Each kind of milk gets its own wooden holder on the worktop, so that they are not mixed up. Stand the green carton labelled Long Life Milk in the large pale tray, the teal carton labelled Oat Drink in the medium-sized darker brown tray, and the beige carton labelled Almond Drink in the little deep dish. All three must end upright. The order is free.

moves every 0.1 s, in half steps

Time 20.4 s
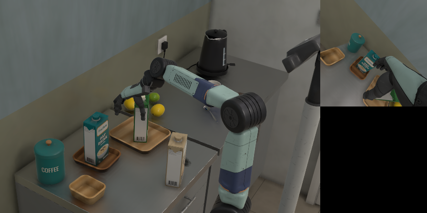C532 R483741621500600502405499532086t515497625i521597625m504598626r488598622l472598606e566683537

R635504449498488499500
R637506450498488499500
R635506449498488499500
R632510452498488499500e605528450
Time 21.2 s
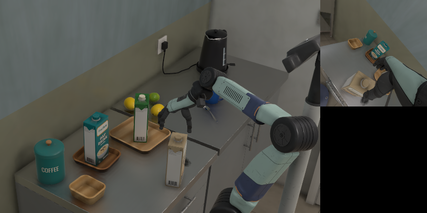C532 R523745607500600501402500520086t515497625i521597625m504598626r488598622l472598606e598690522

hold
hold
hold
hold
R500514500
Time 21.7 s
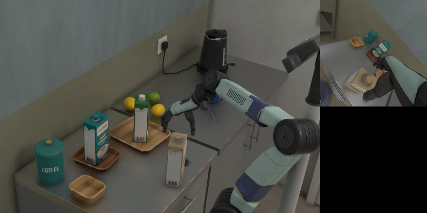C532 R525746606500600500402500520086t515497625i521597625m504598626r488598622l472598606e599690521

R500532500t500505500i500494500m500495500r500495500l500498501
R500560500i500490500m500490500l500492503
R500578500i500496500m500495500r500495500
R500582500t500504500i500496500m500495500r500495500l500498501
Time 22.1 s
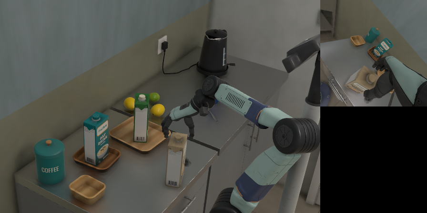C532 R525754606500600500402500520074t515501625i521590626m504590626r488593621l473592608e599690522

R500576500t500504500r500495500l500499501
R500558500t500502500i500499500m500499500
R500544500t500511500i500495500m500497499
R500526500t500504500i500498500m500499500
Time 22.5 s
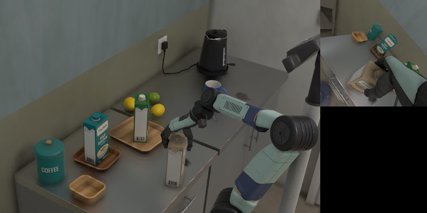C532 R525765606500600500402500520067t515506625i521588626m504588625r488588621l473591609e598689523

Rt500512500i500493500m500496500
Rt500496500i500502500m500501500
Rt500498500i500496500m500495500r500495500l500494500
Ri500501500m500495500
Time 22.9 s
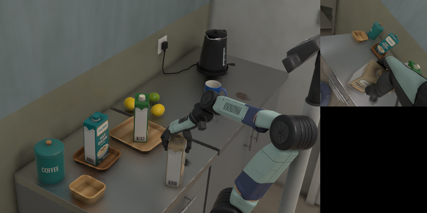C532 R525766606500600500402500520062t515509625i521585626m504586625r488587621l473589609e597689524

Rt500498500i500501500r500495500l500495500
Rt500499500i499500500m500500499r500494500l500496500
Rt500511499i500494499m500498499
Rt501523497i500487499m500495499r500497500
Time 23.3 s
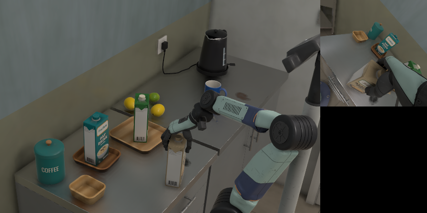C532 R525766606500600500402500520057t515511625i521583625m504583625r488582622l473582609e597689524

Rt502529495i500485498m500492499r500496500
Rm500492499
Rt502528495i499482498m500489499r500495499l500495500
Rr500495499
Rt501528494r500495499
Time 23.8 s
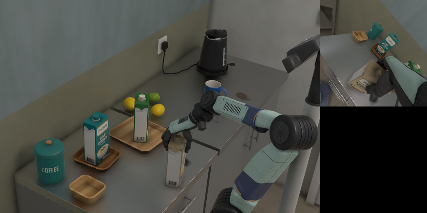C532 R525766606500600500402500520052t516514624i520581625m504580625r488580621l473579609e597689524

hold
hold
R502488501
R501476498
R500456500
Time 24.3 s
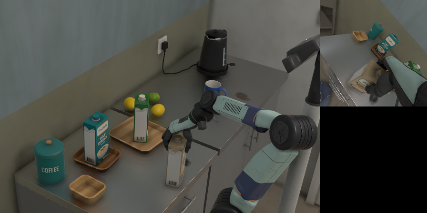C532 R525766606501600500402501520052t516513625i520580625m503580625r488579621l473578609e597689524

R500440500
R499440502
R500442500t499529494m501491498r500496500
R500460500
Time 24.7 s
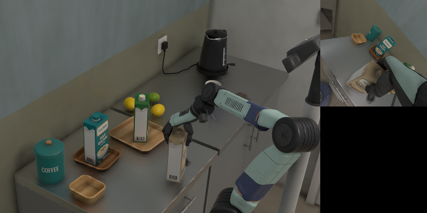C532 R525758606500600500402500520052t516513625i520580625m504580626r488579621l473578609e599690522

R500474500
hold
hold
hold
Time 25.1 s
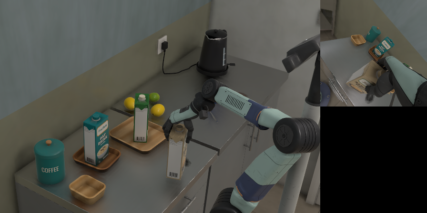C532 R525755606500600500402500520052t516513625i520580625m504580625r487579622l473578609e599690522

R496476499500498500500
R488456498500494500500
R463436490500484500500
R436432482499472502500t498529494
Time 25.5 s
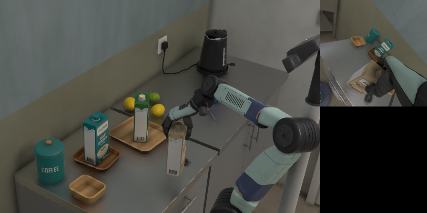C532 R523750606500600500401500517052t516513625i520580626m504580625r487579622l473578609e599690522

R409446474499460502500
R394466468501454503500
R387484465502450501500
R387492465502450501500
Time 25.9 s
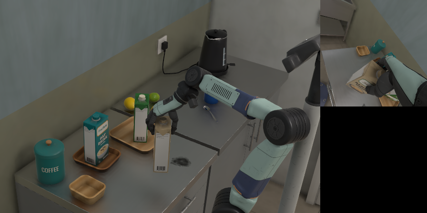C532 R508744601500600501400500493052t515513625i520580626m504580625r487579622l473578609e592687530

R387494465501450503500
R386494467501450503500
R387494465501450503500
R386496467502450501500
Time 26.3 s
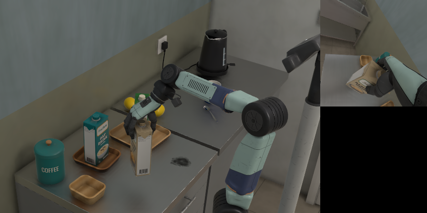C532 R489744595499600501406499465052t515513625i520580626m504580625r487579622l473578609e576684536

R387496465501450503500
R386496467501450503500
R387494465501450503500
R387494465502450501500
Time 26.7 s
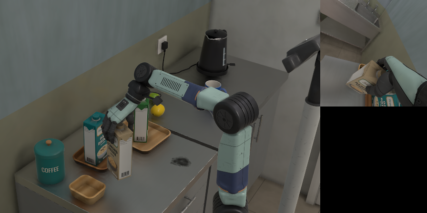C532 R470744589498600501420499440052t515513625i520580626m504580626r487579622l473578609e556684538

R387498465502450501500
R389504466502452501500
R402526471502458501500
R419548476499464502500
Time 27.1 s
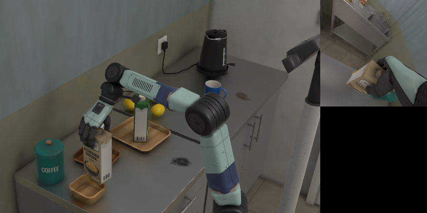C532 R452746583497600502439500421052t515513625i520580626m504580625r487579622l473578609e536688542

R448560484
R473556492499488502500
R494546500
R500538500
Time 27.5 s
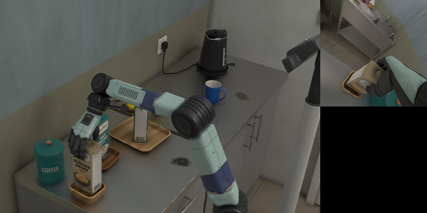C532 R446756581497600501448499415052t515513625i520580626m504580626r487579622l473578609e528691544

R502536501
R500530500
R502520501
hold
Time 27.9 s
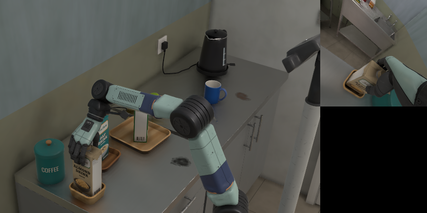C532 R446761581496600501448499415052t515513625i520580625m504580625r487579622l473578609e528692544

hold
hold
R500510500t499522496i501489499m500493498r501497500
Rt499508500i500496500m500498500r500499500l500499500
Rt500499500i500501500m500501500r500501500l500501500
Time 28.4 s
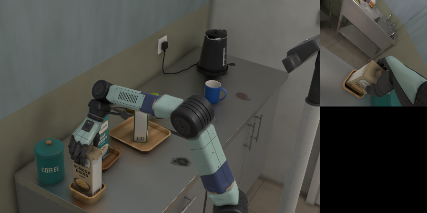C532 R446762581496600501448499415053t515512625i521580626m504580625r488579622l473578609e528691544

Rt500497500i500503500m500503500r500503500l500503500
Rt500496500i500505500m500505500r500505500l501503500
Rt500485499i500517499m500515500r500515500l500518497
Rt500484499i500518499m500517500r500516500l499518497
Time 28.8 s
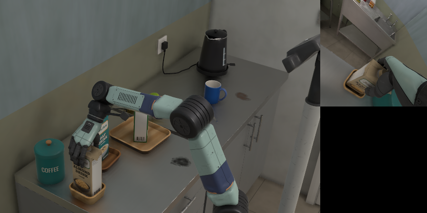C532 R446763581496600501448499415067t515506625i520588626m504587626r487586622l473584609e527692544

Rt500490500i500510500m500511500
hold
hold
Rt500501500
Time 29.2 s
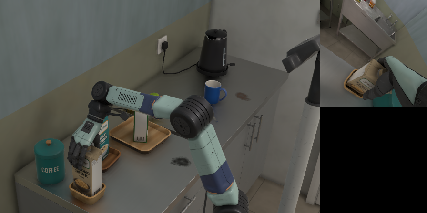C532 R446763581496600501448499415087t515496625i520598626m504598626r487598622l472597606e527692544

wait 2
R500484500
R500464500
R500432500
R500406500
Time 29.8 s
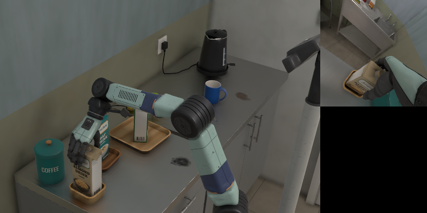C532 R446758581496600501448499415087t515496624i520598626m504598626r487598622l472597606e528691544

R500392500
R500390500
R500408500
R500430500
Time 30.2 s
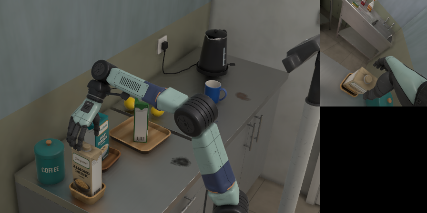C532 R446741581496600502448499415087t515496624i520598626m504598626r487598622l472597606e531690544

R500460500
hold
hold
hold
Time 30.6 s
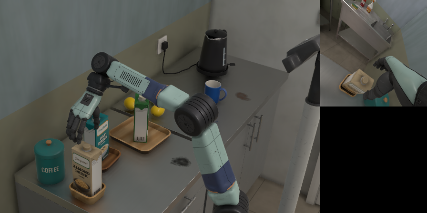C532 R446736581496600501448499415087t515496624i520598626m504598626r487598622l472597606e531690545

hold
hold
hold
hold
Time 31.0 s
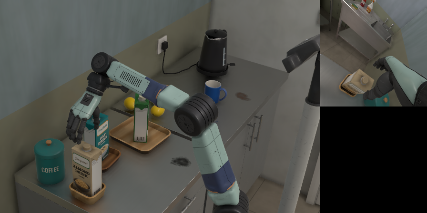C532 R446736581496600501448499415087t515496624i520598626m504598626r487598622l472597606e531690545

hold
hold
hold
hold
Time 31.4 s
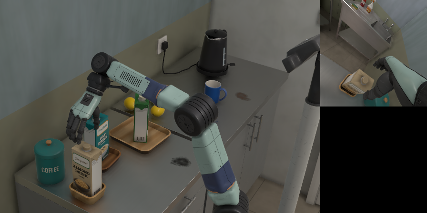C532 R446736581496600501448499415087t515496624i520598626m504598626r487598622l472597606e531690545

done
